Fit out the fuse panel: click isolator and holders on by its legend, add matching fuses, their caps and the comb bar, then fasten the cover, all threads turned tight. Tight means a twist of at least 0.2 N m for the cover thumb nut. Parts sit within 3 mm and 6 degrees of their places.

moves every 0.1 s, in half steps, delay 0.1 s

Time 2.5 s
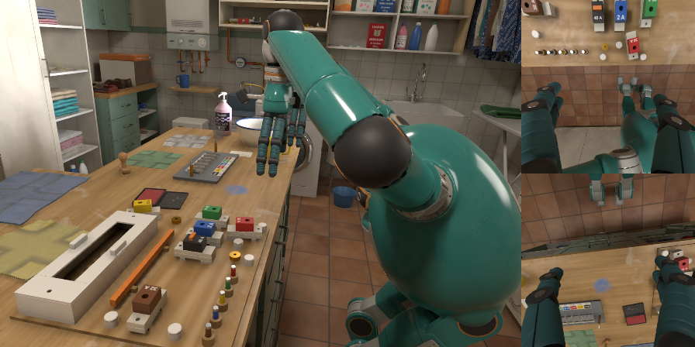C521 R532563497500600499474499404126t500425646i512574647m488574647e559520565 L510554415500600500526500597126t500575645i512426647m488426647e538531355

hold
R501492498e480520500 L501492498
R503478500e452546497 L503478500e500484500
R500466500e444552491 L502466501500500503500e500470500
R499468502e452544484 L499466502e502468501
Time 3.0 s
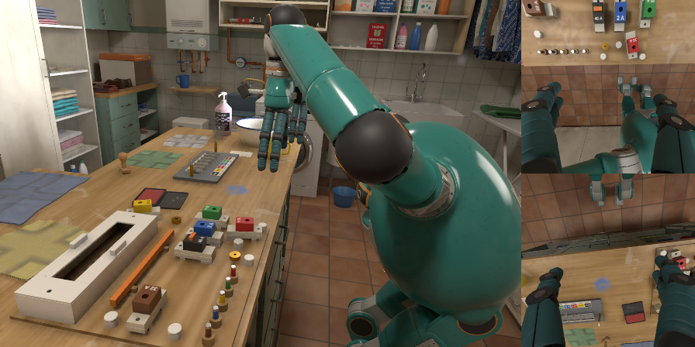C521 R533560497499600499474499403126t500425646i512574647m488574647e555524564 L511551415500600500526500597126t500575645i512426647m488426647e538529355

R499482502e463542483 L497480500500500500500e502478501
R497498500e473536485 L497498500500500497500
R498502499e486522492
R500502500500500500500e498502499
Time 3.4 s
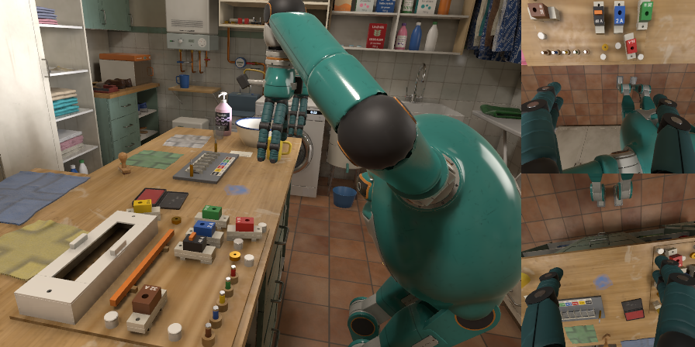C521 R532557497500600499474499404126t500425646i512574647m488574647e547533561 L510547416500600500526500597126t500575645i512426647m488426647e538524355

Re502498501
hold
B501501503
B503504512
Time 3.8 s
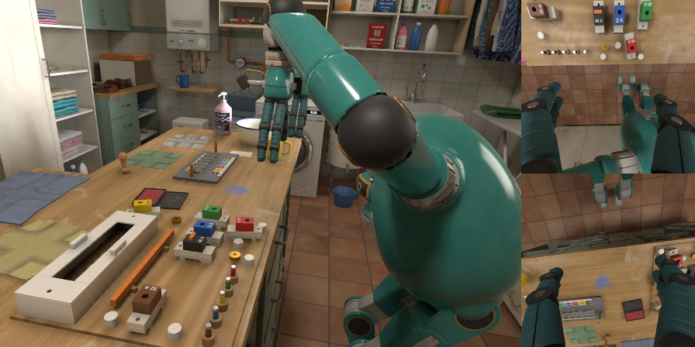C521 R532557497500600499474499404126t500425646i512574647m488574647e546534561 L510548416500600500526500597126t500575645i512426647m488426647e538524355

B506509525
B508514539
B511519552
B513523562
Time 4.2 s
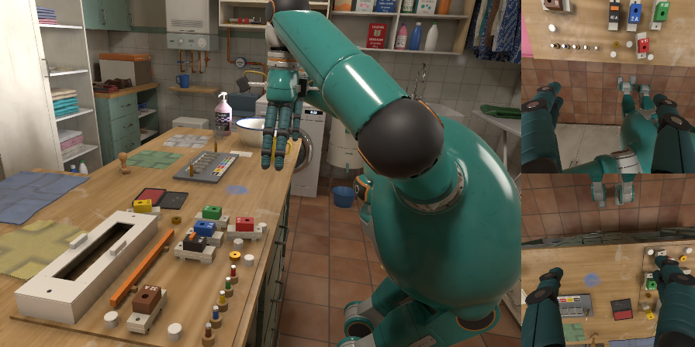C521 R527557489500600499480499402126t500425646i512574647m488574647e537533553 L511547406500600500519500598126t500575645i512426647m488426647e543524347

B515526569
B515527573
B516527575
B515527573
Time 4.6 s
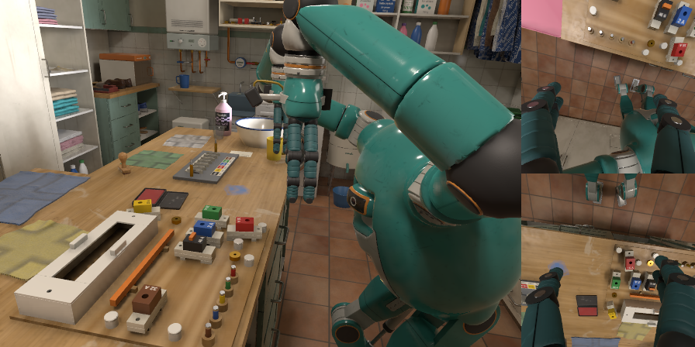C521 R514557456500600499503499400126t500425646i512574647m488574647e512533526 L517548372500600500496500600126t500575645i512426647m488426647e559524325

B514525569
B513523562
R502498501 B511519552
B509514540
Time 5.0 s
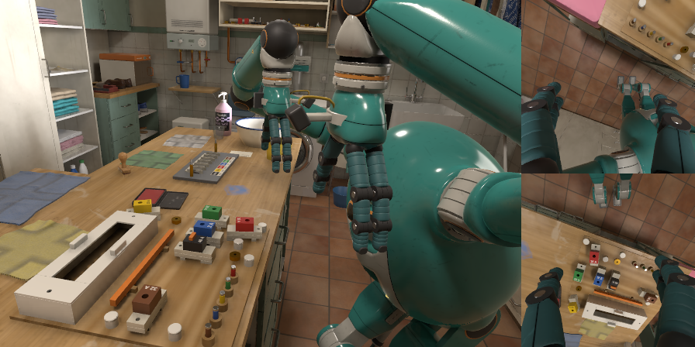C521 R510557427500600500523500403126t500425646i512574647m488574647e493533493 L529548344500600501477499597126t500575645i512426647m488426647e580524307

B506509526
B503504512
hold
hold
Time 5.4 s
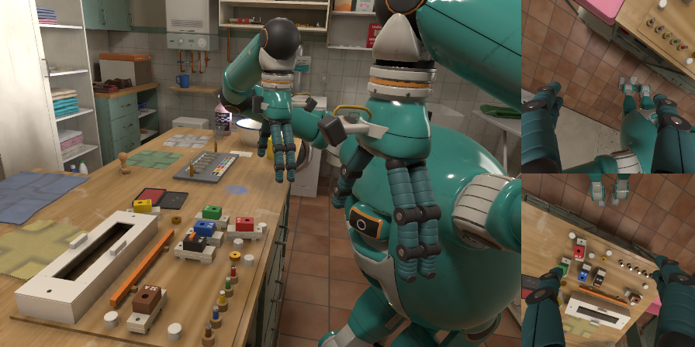C521 R509557417500600500529500404126t500425646i512574647m488574647e487533479 L534548336500600501470499595126t500575645i512426647m488426647e590524300

hold
hold
hold
hold
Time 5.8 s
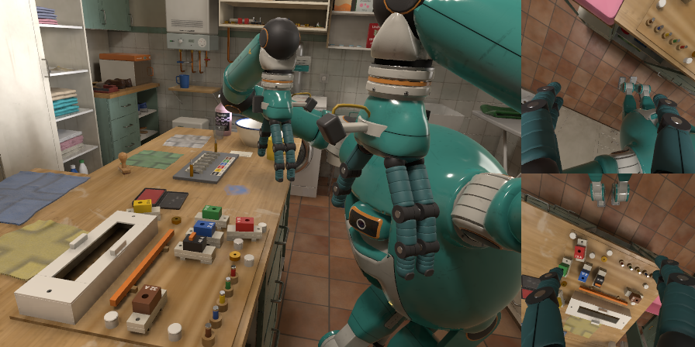C521 R509557417500600499529499404126t500425646i512574647m488574647e487533479 L534547336500600500470500596126t500575645i512426647m488426647e590524300

hold
R474516495t500507500i500494500m500494500e501496516
R447532491500504500500t500512500i500488500m500488500e503490527
R438538489500524500500t500511500i500489500m500489500e507478530
R443534490500548500500t500509499i500490499m500490499e516460529
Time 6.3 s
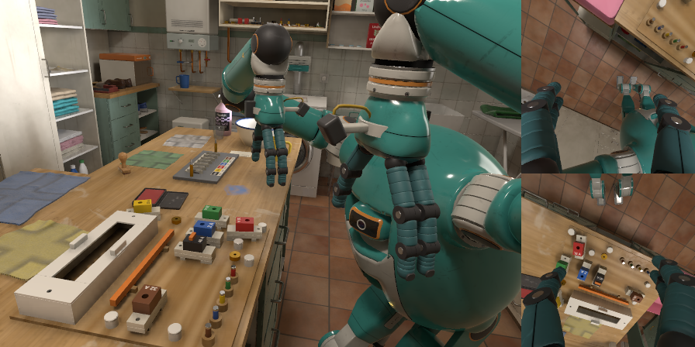C521 R504560416500600500528499404118t500432646i512567647m488567647e488533482 L534547336500600500470500596126t500575645i512426647m488426647e590524300

R455526494500564500500t500507500i500489500m500489500e515466521
R466518495499572502500t500506500i500491500m500491500e509480512
R472516494500574503500t500506500i500495500m500495500e505490504
R474516495500574503500t500503500i500500499m500500499e503494500
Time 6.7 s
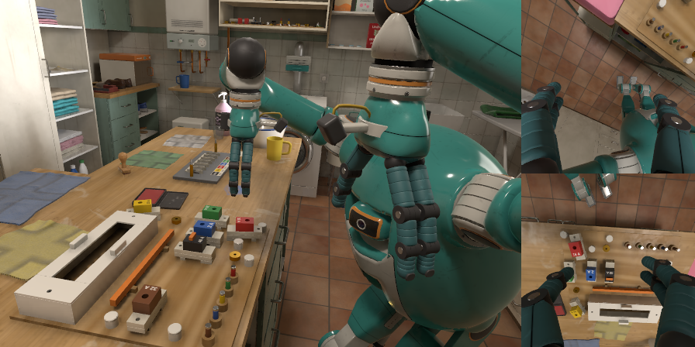C521 R494566415500600500485500401095t500442646i512554647m488554647e490526486 L534547336500600500470500596126t500575645i512426647m488426647e590524300

R476514495500574500500t500502501i500495500m500495500e503494500
R478512496500576500500t500499500i500499500m500499500
R478516496500576500500t500502500i500497501m500497501
R476516495499576502500t500512499i500491500m500491500
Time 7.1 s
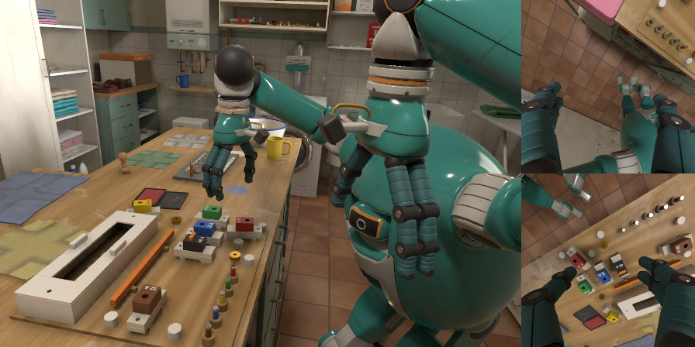C521 R489569414500600500435500424088t500445646i512550647m488550647e491525486 L534547336500600500470500596126t500575645i512426647m488426647e590524300

R475516497500574500500t500503500i500498500m500498500
R475514497500574500500i500503500m500503500e504492495
R474518495500576500500t500496500
R472520494499572502500
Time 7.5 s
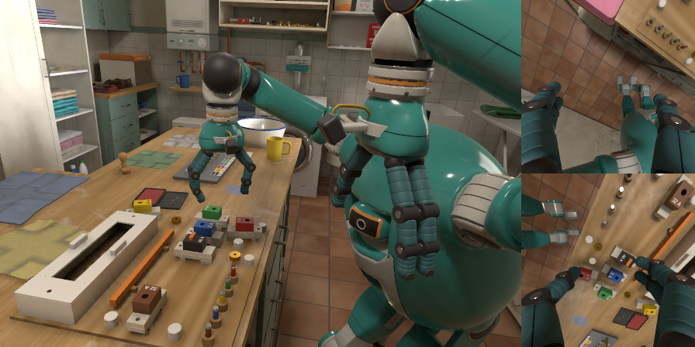C521 R483572413500600500405501470080t500450646i512547647m488547647e491525485 L534548336500600500470500596126t500575645i512426647m488426647e590524300

R465528494500558500500
R460532493500542500500
R465536494500522500500
R474534495
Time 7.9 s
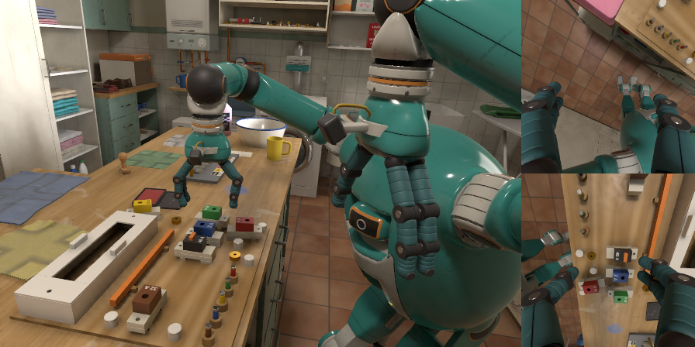C521 R476578411501600500401501514086t500448646i512551647m488551647e490526484 L534547336500600500470500596126t500575645i512426647m488426647e590524300

R484524498
R494510498
hold
hold
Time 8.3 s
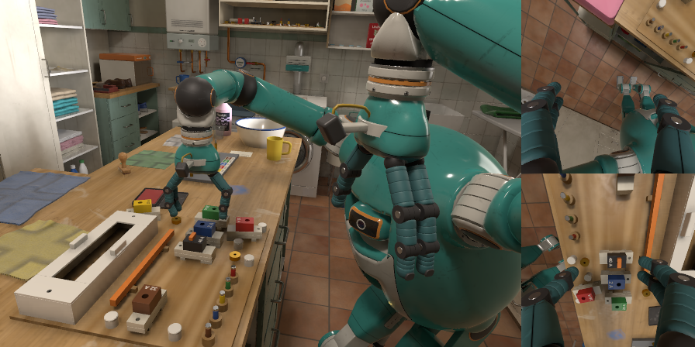C521 R472583411501600500401501517086t500448646i512551647m488551647e489529483 L534547336500600500470500596126t500575645i512426647m488426647e590524300

hold
hold
hold
R497516508t500507500i500496500m500496500
R491532516
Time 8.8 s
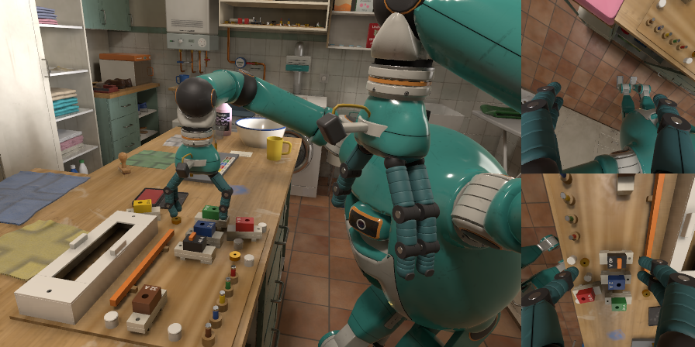C521 R472583411500600500401500516085t500448646i512551647m488551647e489529483 L534547336500600500470500596126t500575645i512426647m488426647e590524300

R485546524500504500500i500496500m500496500e495514521
R484550525500506500500t500501500i500496500m500496500
R489542522
R492528514t500500499
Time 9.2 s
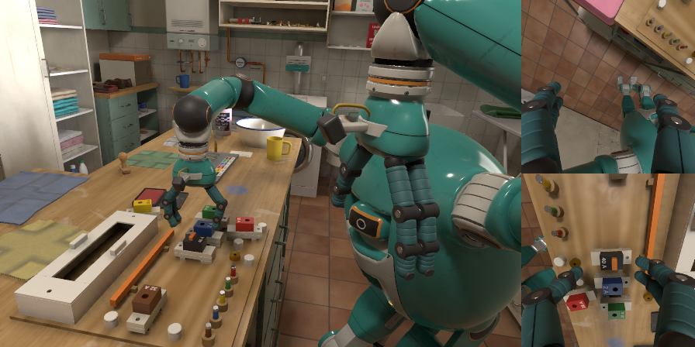C521 R469593416501600500402500519075t500454646i512546647m488546647e488532487 L534547337500600500470500596126t500575645i512426647m488426647e590524300

R495514506t500503500i500496500m500496500
Rt500501500i500499500m500499500
R500502500
Rt500499500
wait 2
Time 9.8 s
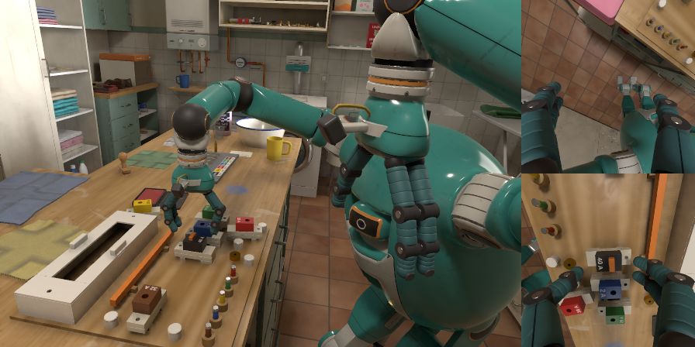C521 R469596417500600500402500519071t500455646i512543647m488543647e487534488 L534547336500600500470500596126t500575645i512426647m488426647e590524300

hold
R500512500499500502500t500508500i500492500m500492500
R500526500t500512500i500488500m500488500
R499538502t500512500i500488500m500488500
R500542500t500512500i500488500m500488500
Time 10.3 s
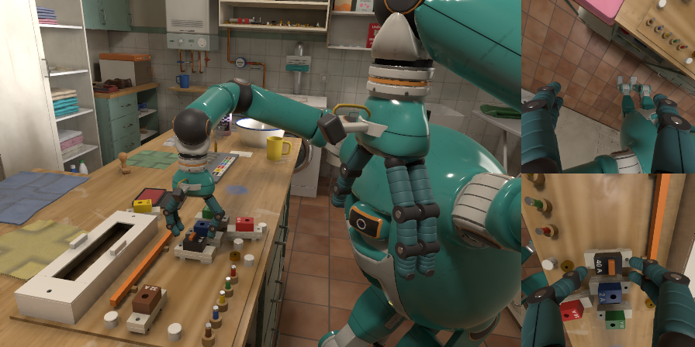C521 R469599417500600500402500519055t500464646i512535647m488535647e487536489 L534547336500600500470500596126t500575645i512426647m488426647e590524300

R500534500t500503499i500498499m500498499
R500520500t500511497i500491498m500491498
R500510500t500518494i500486496m500486496
Rt500524492i500481495m500481495
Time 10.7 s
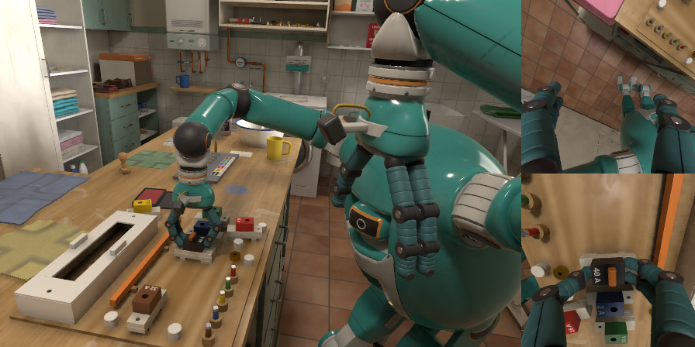C521 R469605417500600500402500519041t500471645i512529646m488529646e486539489 L534547336500600500470500596126t500575645i512426647m488426647e590524300

R500504500
hold
Ri500482495m500482495
hold
R500498500
R500472500
R500440503e510466500
R498408513
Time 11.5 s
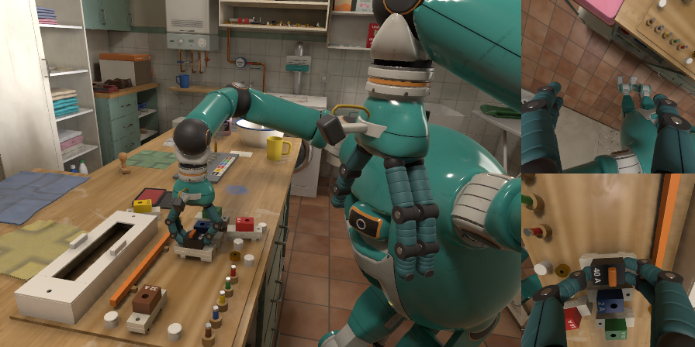C521 R468602417500600500402500519039t500472645i512528646m488528646e486538489 L534548336500600500470500596126t500575645i512426647m488426647e590524300

R494394532
R488408563
R484436593
R480468612e525490588
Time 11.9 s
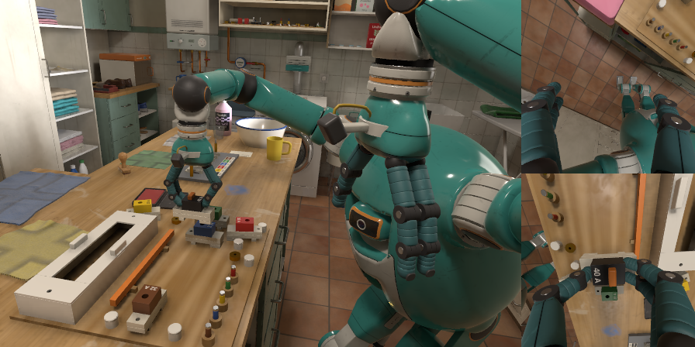C521 R467582427500600499402500519039t500472645i512528646m488528646e489530495 L534547336500600500470499596126t500575645i512426647m488426647e590524300

R478486618e530498591
R478498621e532508591
R480500622503498500500e534512585
R478500621e540512581
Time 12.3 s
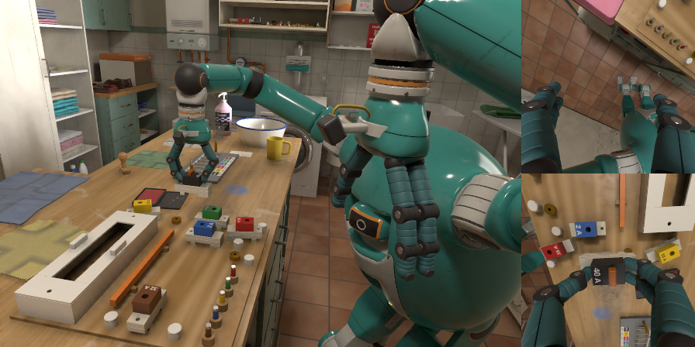C521 R462580452500600499402500519039t500472645i512528646m488528646e495529515 L534547336500600500470500596126t500575645i512426647m488426647e589524300

R478500621e543512574
R478502621e545512568
R478498621
R478498621
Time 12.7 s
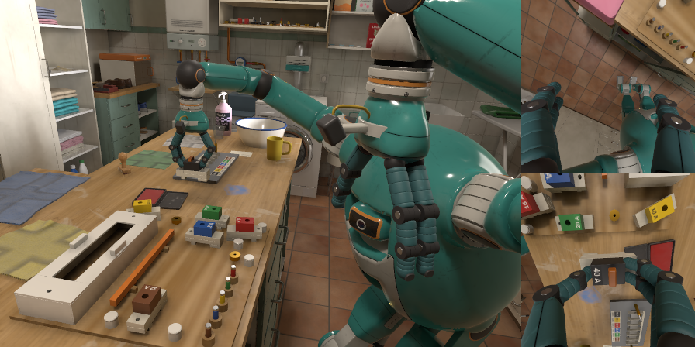C521 R458580478500600500402500518039t500472645i512528646m488528646e504532532 L534547336500600500470500596126t500575645i512426647m488426647e590524300

R478500621500498500500
R478498621
R480498619
R480500619
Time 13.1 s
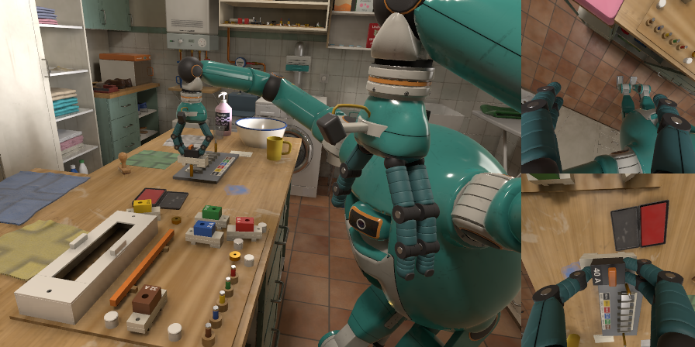C521 R453579504500600499402500517039t500472645i512528646m488528646e513535542 L534547336500600500470500596126t500575645i512426647m488426647e590524300

R478500621
R478500621
R481502617
R483506604
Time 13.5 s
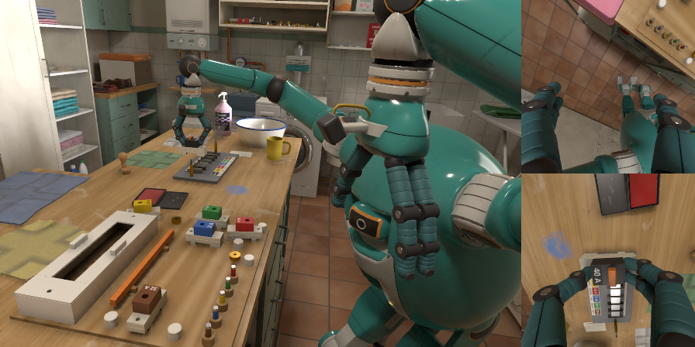C521 R448580530499600499402500517039t500472645i512528646m488528646e518537547 L534547336500600500470500596126t500575645i512426647m488426647e590524300

R484512585
R488520561
R492522538
R496516519
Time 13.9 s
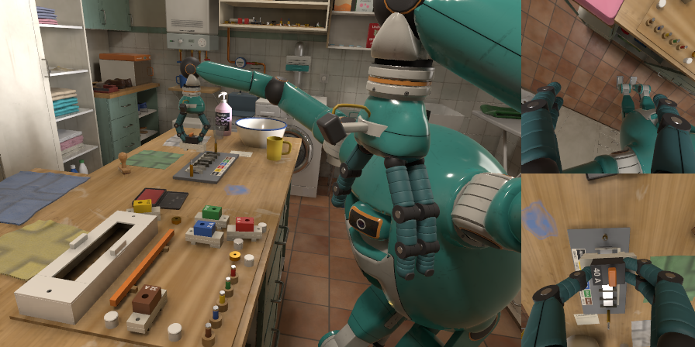C521 R445583547499600500402499517039t500472645i512528646m488528646e518539547 L534547336500600500470500596126t500575645i512426647m488426647e590524300

R499508504
R500504500500500500500
hold
hold
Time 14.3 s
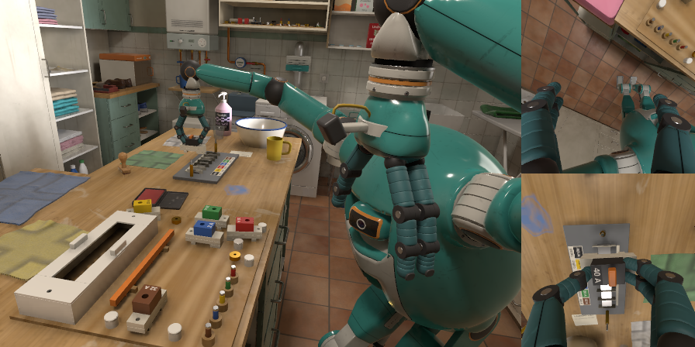C521 R445585548499600500401499517039t500472645i512528646m488528646e518539548 L534547336500600500470500596126t500575645i512426647m488426647e590524300

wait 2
R510524503500502500500
R520550507500504500500
R516562509
R505558504
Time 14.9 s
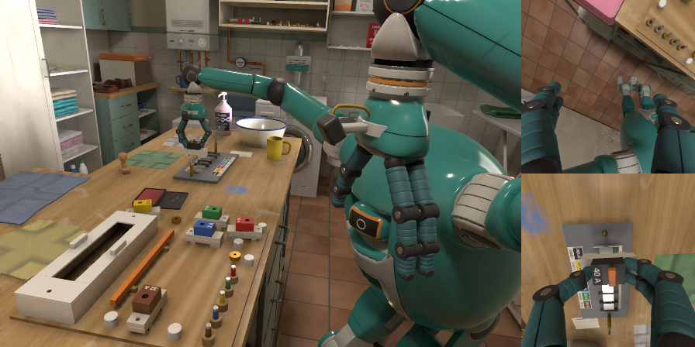C521 R447590549500600500402500519039t500472645i512528646m488528646e521540549 L534547336500600500470500596126t500575645i512426647m488426647e590524300

R500538500
R500518500
R500506500
hold
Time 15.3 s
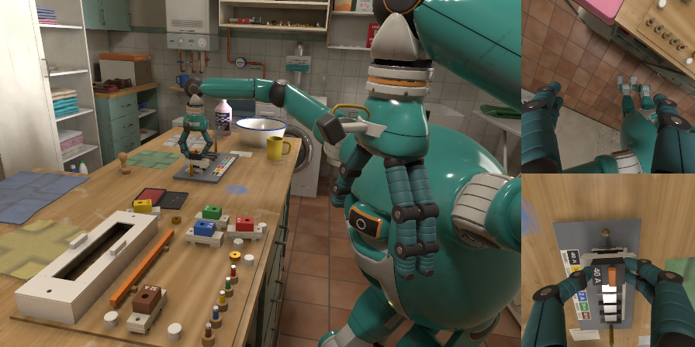C521 R447598549499600500402499519039t500472645i512528646m488528646e522541551 L534547336500600500470500596126t500575645i512426647m488426647e590524300

hold
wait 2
R503500500500500503500
R503504500
R503510500500498503500
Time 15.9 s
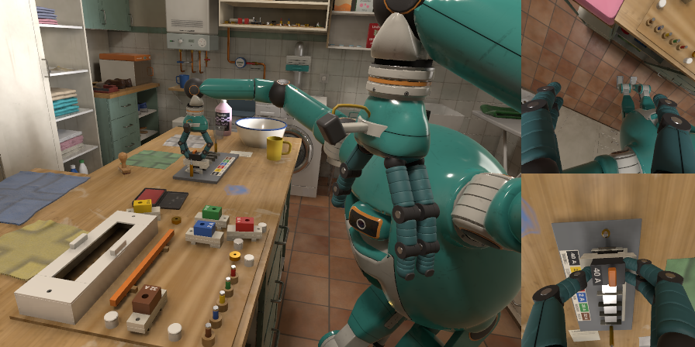C521 R448599549499600500402499519039t500472645i512528646m488528646e522541551 L534547336500600500470500596126t500575645i512426647m488426647e590524300

R501514498
R500516500
R500520500
R500522500
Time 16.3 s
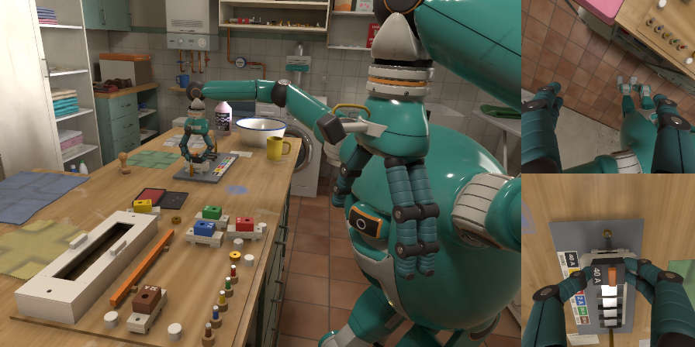C521 R448602549498600500402498518039t500472645i512528646m488528646e523541552 L534547336500600500470500596126t500575645i512426647m488426647e590524300

R500518500
R500516500
hold
hold
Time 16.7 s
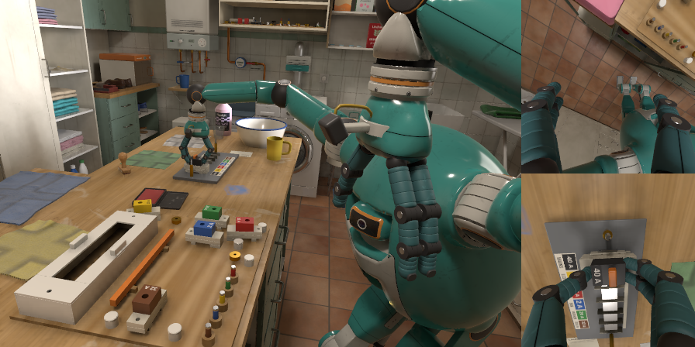C521 R448604549497600500402497518039t500472644i512528646m488528646e523542552 L534547336500600500470499596126t500575645i512426647m488426647e590524300

R499516502
R500516500
R500518500
R500520500
